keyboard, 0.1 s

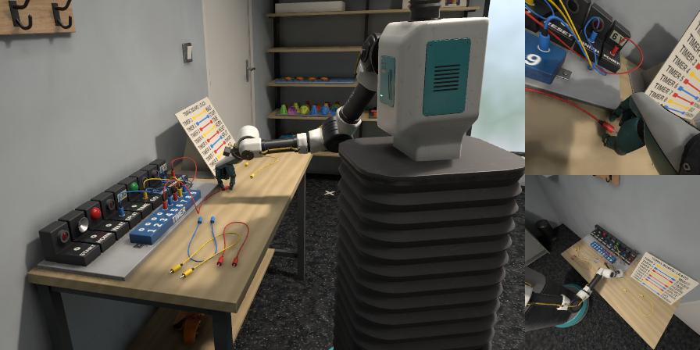R -153 572 1478, 0 100 -1, -82 1 57, 14, tips 15 26 124, 15 67 126, 6 43 75, -10 40 66, -21 39 59. Base. Camera 1307, -1 34 94, 100 3 0

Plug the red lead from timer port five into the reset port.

> x1
